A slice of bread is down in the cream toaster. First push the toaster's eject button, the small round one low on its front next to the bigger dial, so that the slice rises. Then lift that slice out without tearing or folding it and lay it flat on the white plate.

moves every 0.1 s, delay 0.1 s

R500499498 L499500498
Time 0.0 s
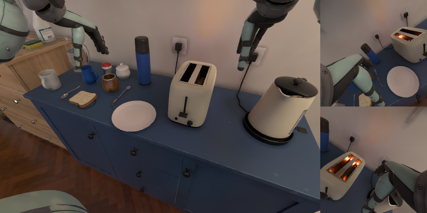C541 R558543350501600501538499593096t515488623i521606624m504606625r487607622e605520271 L447548361499600501462500408096t515512623i521394624m504394625r487393622e383552304

Lm500502500
Li498500500m500519499r500511501
Li496500500m500544485r500542494
Li495500500m502555462r502563467
Lm502541456r503551448
Li498500500m502518469r503523456
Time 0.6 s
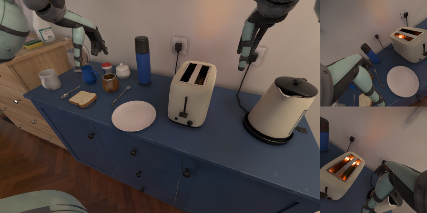C541 R558543350501600501538499593096t515488623i521606624m504606625r487607622e605520271 L447548361499600501462500408076t515512623i517395624m505447599r488450603e383552304

Lr501504478
Lm500501494r500500492
Lm500500495r500500496
L502503497502502501500
L507509496504506502500
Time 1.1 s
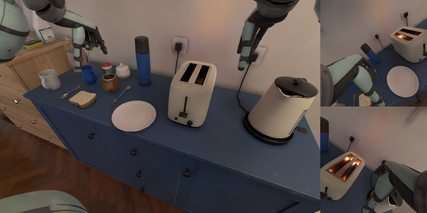C541 R558543350501600501538499593096t515488623i521606624m504606625r487607622e605520271 L447548361499600501462500408072t515512623i515395624m506457575r490460567e383552304

L513516494506510503500
L517521492508513504500
L519523491510515504500
L520524492510516504500
L520524492510515505500
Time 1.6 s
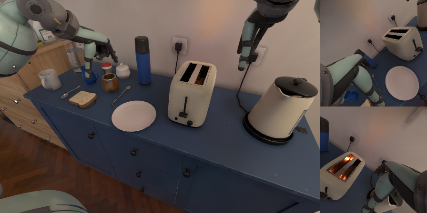C541 R558543350501600501538499593096t515488623i521606624m504606625r487607622e605520271 L456557358493599515442509419072t515512623i515394624m506457574r490460567e380555300

L520525492510515505500
L519524491510515505500
L519524491510515504500
L519524492510516504500
L519524492509516505500
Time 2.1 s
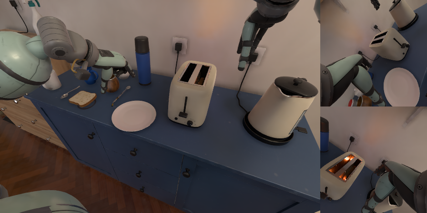C541 R558543350501600501538499593096t515488623i521606624m504606625r487607622e605520271 L467571356491593535421515440072t515512623i515394624m506457574r490460567e379559298

L519524492509515505500
L519525492510515505500
L519525492510515504500
L519524492510515504500
L519524492510515505500
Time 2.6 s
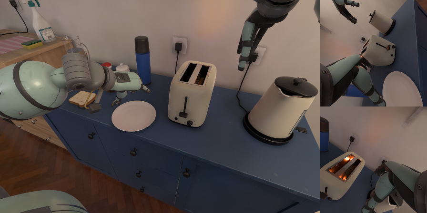C541 R558543350501600501538499593096t515488623i521606624m504606625r487607622e605520271 L478583353495585552407514467072t515512623i515394624m506457574r490460567e381566297

L519525493510516505500
L519524493509515505500
L519525494509515505500
L518524495510515505500
L517524496510516505500
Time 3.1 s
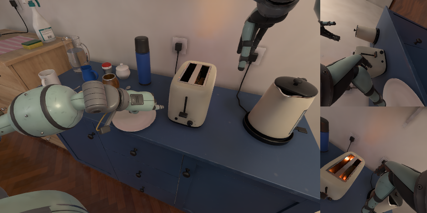C541 R558543350501600501538499593096t515488623i521606624m504606625r487607622e605520271 L489596351504574567400508497072t515512623i515394624m506457574r490460567e385575298

L516523499510516505500
L515521503510515505500
L514520507510515505500
L513519510509515505500
L510515511508513505500
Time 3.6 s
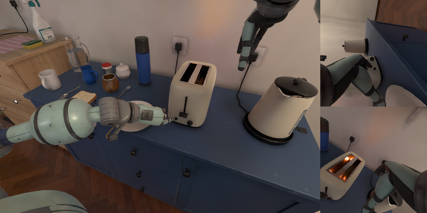C541 R558543350501600501538499593096t515488623i521606624m504606625r487607622e605520271 L498608354518562576403496525072t515512623i515394624m506457574r490460567e389579300

L507511509506510504500
L504507505504507502500
hold
hold
hold
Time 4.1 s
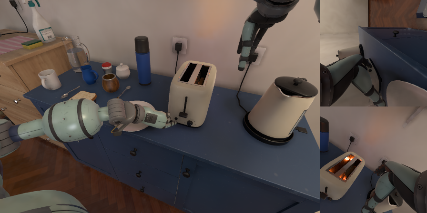C541 R558543350501600501538499593096t515488623i521606624m504606625r487607622e605520271 L501612358525557578408489537072t515512623i515394624m506457574r490460567e391579302

hold
hold
L499500497
L499499496
L499499497
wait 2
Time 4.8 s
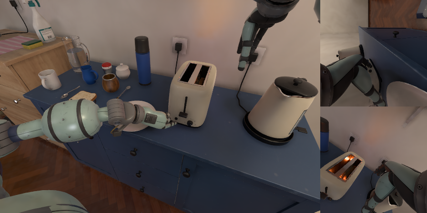C541 R558543350501600501538499593096t515488623i521606624m504606625r487607622e605520271 L501612357525557578408490537072t515512623i515394624m506457574r490460567e391579301

hold
L500499501
L500498503
L500497504
L500497504
L500498504
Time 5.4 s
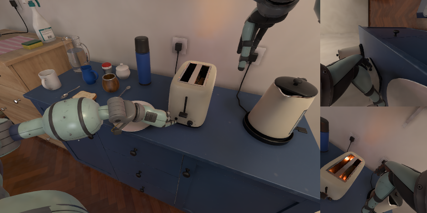C541 R558543350501600501538499593096t515488623i521606624m504606625r487607622e605520271 L501611359525557578408490537072t515512623i515394624m506457574r490460567e391579302

L501499503
L501500502
L501500502
L501499502
L501499502
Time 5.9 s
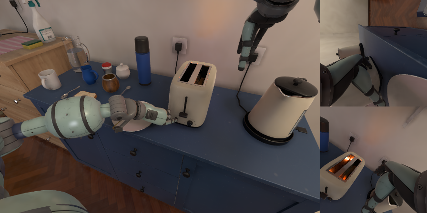C541 R558543350501600501538499593096t515488623i521606624m504606625r487607622e605520271 L502611361525557578408490537072t515512623i516394624m506457574r490460567e392579303

L501499502
Li499500500
L499499498
R500500499 Li498500500
hold
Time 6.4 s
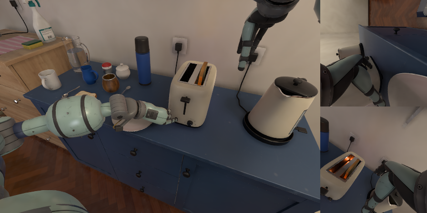C541 R558543350501600501538499593096t515488623i521606624m504606625r487607622e605520271 L502611362525557578408489537072t515512623i516394624m506457574r490460567e392579303

hold
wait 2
L496493489i498501500
L493484479t500498501i499502501
L496471474497498500500t500495501i500505501
L502459475494497500500t500492501i501507501
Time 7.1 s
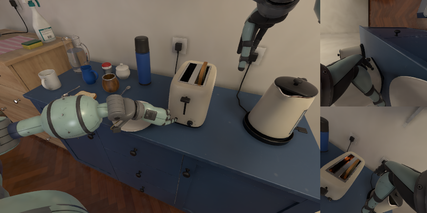C541 R558543350501600501538499593096t515488623i521606624m504606625r487607622e605520271 L501607356525558578408490537071t515511623i514395624m506457574r490460567e389576302

L510452482492496501500t500490501i500508501
L517450489491496501500t500489500i500507499
L521450494490496500500t500491500
L522450496490495500500i500502498
L524451499490495501500t500498498i500503499
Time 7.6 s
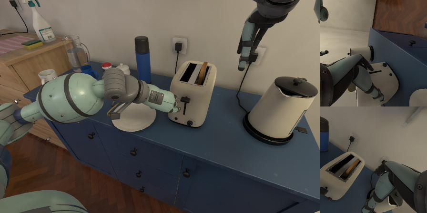C541 R558543350501600501538499593096t515488623i521606624m504606625r487607622e605520271 L508582349519569570405494531048t515496625i515410626m506457574r490460566e403572315

L526453503490495501500t500495500i500507500
L531458511489495501500t500492500i500510500
L534466519489495501500t500490500i500511500
L536479528491496501500t500489500i500511500
L535488533493496500500t500490500i500505500
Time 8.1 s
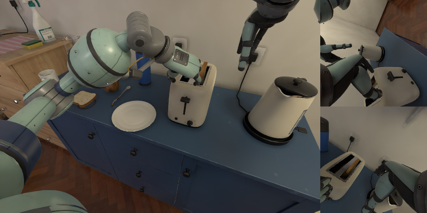C541 R558543350501600501538499593096t515488623i521606624m504606625r487607622e605520271 L523562355512582556403498523033t515487624i515422625m506457574r490460566e429562330

R499499498 L532495534494497500500t500502500
L527497530495497500500t500494499i501510498m500500499r500499499
L517499518t500501500i500502500m500500501
Lt500496500i500501500m500500501
Lt500491499i500507499m500500499r500500499
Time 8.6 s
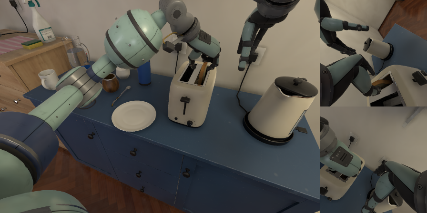C541 R558543350500600501538499593096t515488623i521606624m504606625r487607622e605520271 L536560369509587549402499519022t515480624i516429625m506457574r490459566e443559333

Lt500499500i500499500m500499500r500500501
Lt500497500i500502500
Lt500503501i500495501m500500501
L500499499
L500499500
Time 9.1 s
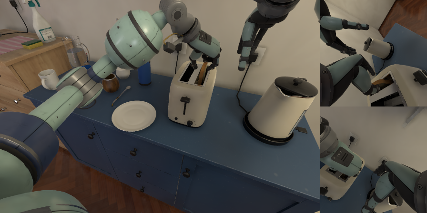C541 R558543350500600501538499593096t515488623i521606624m504606625r487607622e605520271 L536560369509587549402500519020t515477624i516429625m506456574r490459566e443559333

Lt500501500i499499500
hold
L499499498
hold
L501501503t500499500
L504505511t500498500i500502500m500500499r500500499
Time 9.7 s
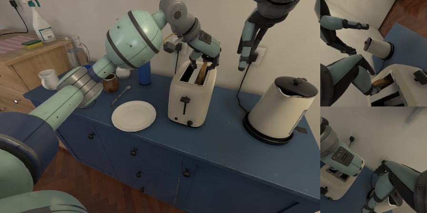C541 R558543350501600501538499593096t515488623i521606624m504606625r487607622e605520271 L537560370509586549402500519021t515478624i515428625m506457574r490459566e443559333

L506509516i500501500m500499500
L507511518t500495500i500505500m500500501
L507512518t500495500i500505500m500500501
L507512516i500505500r500500501
L506511513t500496500i500505500
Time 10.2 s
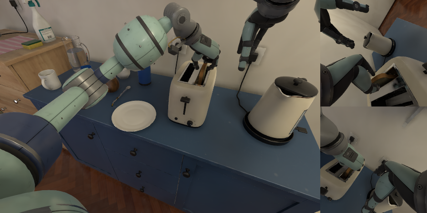C541 R558543350501600501538499593096t515488623i521606624m504606625r487607622e605520271 L540566380509587549402500519013t515473624i515433625m506457574r490459566e448560333

L504509510t500496500i500505500
L503506506t499496500i500505500
Lt500496500i501506500
Lt500496500i501506500
Lt500495500i501506500
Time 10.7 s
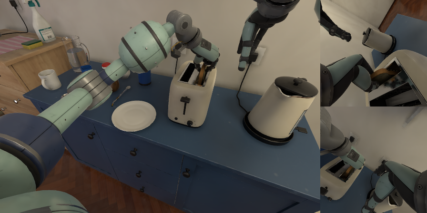C541 R558543350501600501538499593096t515488623i521606624m504606625r487607622e605520271 L542569384509587549402500519003t515467625i516441626m506457575r490459566e449561332

Lt500495500i500506500
L499499499t500495500i501506500
Lt500494500i501507499
Lt500494499i501508498
Lt500492499i501508498
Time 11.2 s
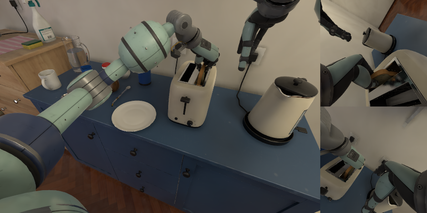C541 R558543350501600501538499593096t515488623i521606624m504606625r487607622e605520271 L542569384509586549402500519000t515463625i517447626m506457575r490459566e449561332

Lt500493499i500504499
Lt500494498i500504499m500500499r500500499
Li501505499m500500498r500500498
L499497499500501499500
L499493499
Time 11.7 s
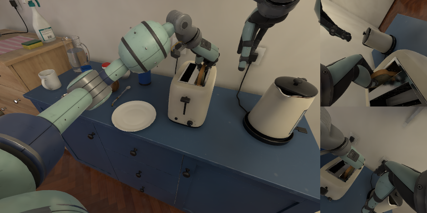C541 R558543350501600501538499593096t515488623i521606624m504606625r487607622e605520271 L542569384510586549402500519000t515462625i517447626m506457573r490459565e449561332

L499487499m500500499r500500499
L500475498
L499466498
L499461498
L499462498
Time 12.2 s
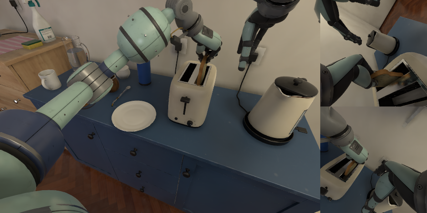C541 R558543350501600501538499593096t515488623i521606624m504606625r487607622e605520271 L541556384510586549402501520000t515462625i517447626m506457572r490459564e452553334

L500467498
L500475499
L499486498
L499494498
hold
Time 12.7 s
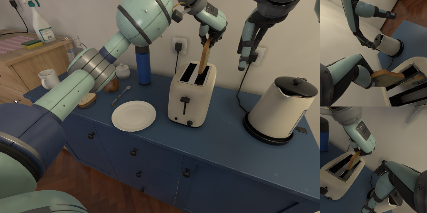C541 R558543350501600501538499593096t515488623i521606624m504606625r487607622e605520271 L542545384510586549402501520000t515462625i517447626m506457572r490459564e454547334

hold
hold
hold
hold
hold
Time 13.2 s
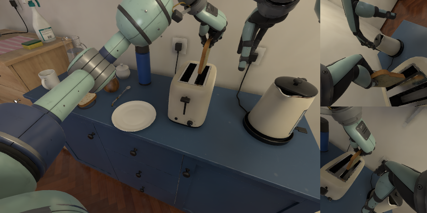C541 R558543350501600501538499593096t515488623i521606624m504606625r487607622e605520271 L542545384510586549402501520000t515462625i517447626m506457572r490459564e454547334

L489499499500496498500
L477498499500492496500
L463498500500488494500
L453498501501484492500
L449498501501483492500e457515495
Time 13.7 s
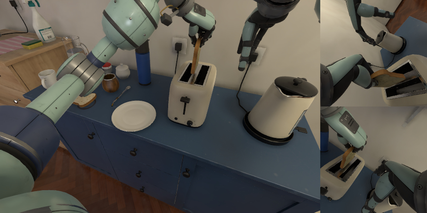C541 R558543350500600501538499593096t515488623i521606624m504606625r487607622e605520271 L528545385509585551400509503000t515462625i517447626m506457572r490459564e441552333

L448498501501482491500
L449497501501482491500
L450499501500483492500
L454504501500483492500
L459512500501482491500
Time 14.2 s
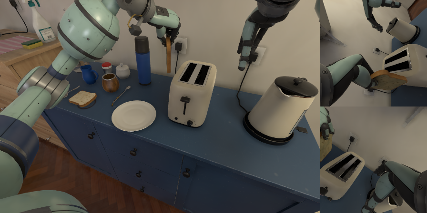C541 R558543350500600501538499593096t515488623i521606624m504606625r487607622e605520271 L502545386505583555407524472000t515462625i517447626m506457572r490459564e417558327

L471525499501483492500
L481536498501484492500
L491543498501486493500
L496545498501487494500
L499546497500487494500
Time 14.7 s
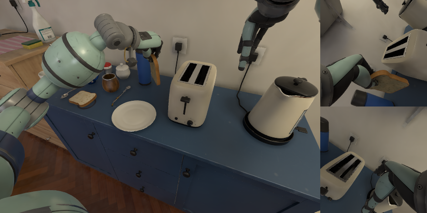C541 R558543350500600501538499593096t515488623i521606624m504606625r487607622e605520271 L493564385501582557422537449000t515462625i517447626m506457572r490459564e405571317

L499545496500487494500
L498545496501488494500
L497543496501489495500
L491538493501491496500
L486531489501493497500
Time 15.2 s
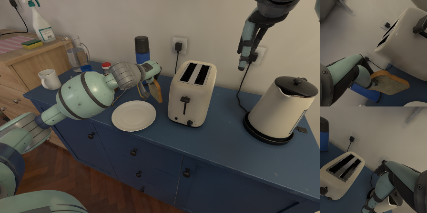C541 R558543350500600501538499593096t515488623i521606624m504606625r487607622e605520271 L491587384498581558438545435000t515462625i517447626m506457572r490459564e404585309

L480522485e486506484
L477515483e480497485
L475511483500499500500e479493486
L475510482499500499500
L475509483499501497500
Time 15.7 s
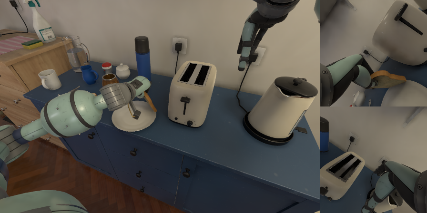C541 R558543350501600501538499593096t515488623i521606624m504606625r487607622e605520271 L480596376498581558441546433000t515462625i517447626m506457572r490459564e390583299

L474509483498502494500
L474511483497503493500
L474513484497504493500
L476516485497503493500
L476520485497503494500
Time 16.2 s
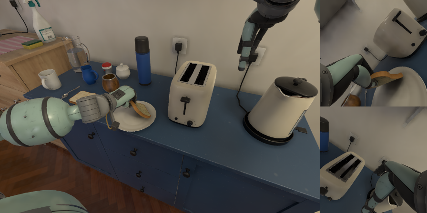C541 R558543350501600501538499593096t515488623i521606624m504606625r487607622e606520271 L469602368511583554443550435000t515462625i517447626m506457572r490459564e375568286

L477523485497503494500
L479524486497503494500
L483523489497502494500t501498499i500501499
L488518492498502495500t500504500i499494500m500500501r500500501
L492510494499501497500t500508499i498490499m500500502r500500502
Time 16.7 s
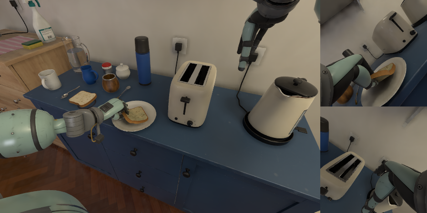C541 R558543350501600501538499593096t515488623i521606624m504606625r487607622e606520271 L463614363523584549445553436000t515463625i516445626m506457572r490459564e370565277

Lt500508499i499489499
Li499493500
hold
hold
hold
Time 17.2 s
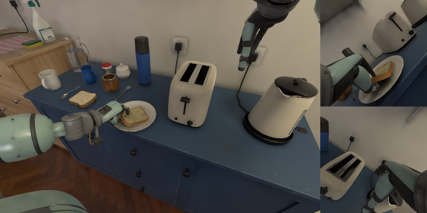C541 R558543350501600501538499593096t515488623i521606624m504606625r487607622e605520271 L462615363524584549445553436010t515471624i515435626m506456574r490459566e370566276

L497498499496501505500t500502501i500499500
L495497501492501511500i500498500
L492496501491500514500t500503501i500496500
L491497496491500513500t500501500i500499500
L491496492491501512500t500503500i500496500
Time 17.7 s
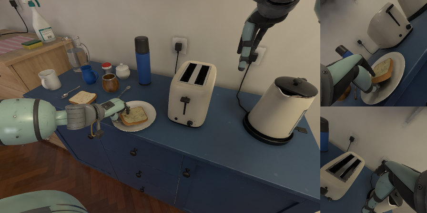C541 R558543350500600501538499593096t515488623i521606624m504606625r487607622e605520271 L460615363509592538437535430014t515474625i515433626m506456574r490459566e371554286

L490494491492501510500t500500499i499500500
L488486490495500506500t500503500i500496500
L487476489t500501500i500499500
L487463491t500504500i500496500
L489454493501500500500t500501500i500499500e499463494
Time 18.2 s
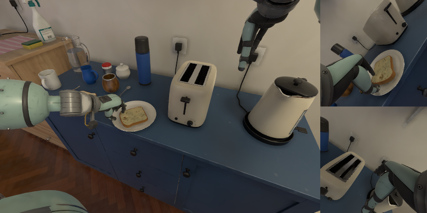C541 R558543350501600501538499593096t515488623i521606624m504606625r487607622e605520271 L455605359500595530434522428018t515476625i515430626m506456574r490459566e371536286

L492453495t500504500i500496500e500472493
L495461496t500506500i500494500
L497477496t500510500i500491500
Lt500510500i499491500
Li500494500
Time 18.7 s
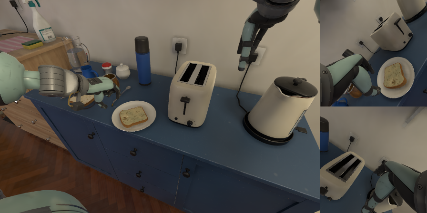C541 R558543350501600501538499593096t515488623i521606624m504606625r487607622e605520271 L453590359499595531434523428033t515486625i515420626m506456574r490459566e371521281

L498500498
hold
hold
hold
hold
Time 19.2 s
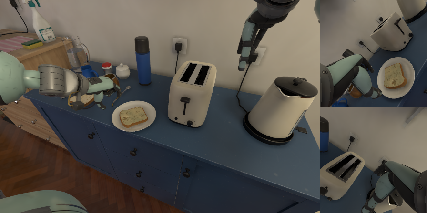C541 R558543350501600501538499593096t515488623i521606624m504606625r487607622e605520271 L453590359500595531434523428038t515489624i515417626m506456574r490459566e371521281

hold
hold
hold
hold
hold
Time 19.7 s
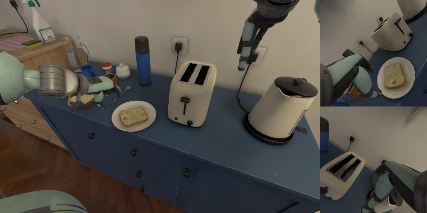C541 R558543350501600501538499593096t515488623i521606624m504606625r487607622e605520271 L453590359500595531434523428038t515489624i515417626m506456574r490459566e371521281

done
